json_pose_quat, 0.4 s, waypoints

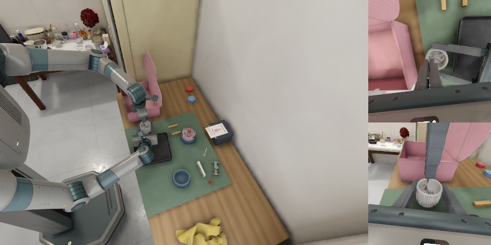R 578 134 53, 22 92 -33, 97 -23 0, 65. L 576 148 90, 5 13 -99, 0 -99 -13, 3. Base. Camera 488 -554 989, 27 54 -80, 92 -38 6
{"right": {"position": [0.578, 0.134, 0.053], "rotation": [0.357, -0.640, -0.507, -0.454], "gripper": 0.065}, "left": {"position": [0.576, 0.148, 0.090], "rotation": [0.064, -0.998, 0.000, -0.027], "gripper": 0.003}, "base": [0.000, 0.000, 0.000]}

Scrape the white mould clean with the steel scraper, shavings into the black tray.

{"right": {"position": [0.577, 0.129, 0.046], "rotation": [0.351, -0.647, -0.508, -0.446], "gripper": 0.056}, "left": {"position": [0.568, 0.151, 0.126], "rotation": [0.076, -0.996, -0.036, -0.019], "gripper": 0.000}}
